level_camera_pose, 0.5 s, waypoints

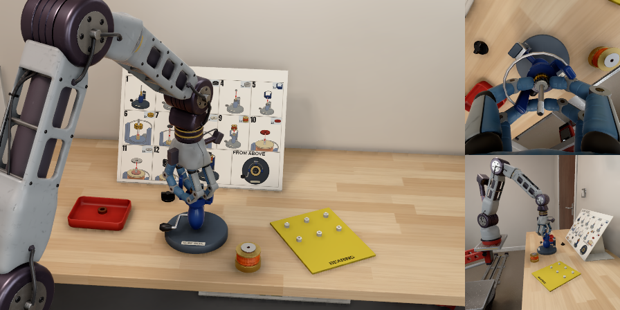R -83 840 1277, -1 100 1, 68 1 -73, 19, tips 18 -18 131, 18 17 131, -18 8 127, -18 -8 127. Camera 952, 1 50 87, 100 -1 0
R479710569499600501568501427019t500500500i500500500m500500500r500500500

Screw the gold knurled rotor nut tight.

R478710574499600501468500405004t500502499i500497499m500502501r500498501
